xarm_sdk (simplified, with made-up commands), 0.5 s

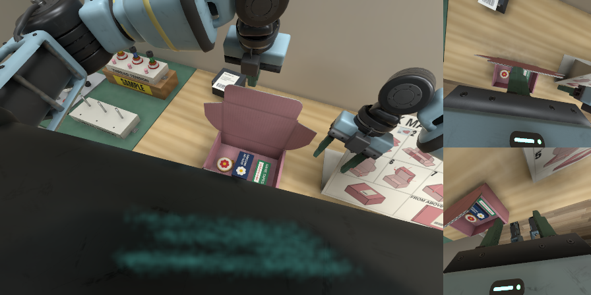R 401 -196 181, -20 16 -97, -34 -94 -8, 64. L 479 46 319, 31 -3 -95, -7 -100 1, 0. Base. Head 16 58. Camera 103 18 610, 51 14 -85, 27 -96 0
right.set_servo_cartesian([400.6, -195.9, 180.9, -175.2, 13.9, -18.8])
right.set_gripper_position(496)
left.set_servo_cartesian([479.0, 46.1, 319.1, 179.7, -18.2, -3.6])
left.set_gripper_position(0)
base.move(0.0, 0.0, 0.0)
head.move(15.5, 58.1)

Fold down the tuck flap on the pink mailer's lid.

right.set_servo_cartesian([400.4, -195.9, 180.7, -175.2, 13.9, -18.8])
right.set_gripper_position(12)
left.set_servo_cartesian([473.4, 49.4, 289.7, 179.7, -18.2, -3.6])
